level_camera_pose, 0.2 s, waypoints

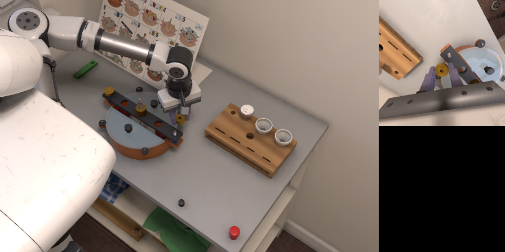R -21 992 785, 0 100 0, -92 0 -40, 31. Base. Camera 1949, 0 80 61, 100 -1 0
R495748446500600500408500460031 B500500500

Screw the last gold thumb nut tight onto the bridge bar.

R491749439501600500438500422000
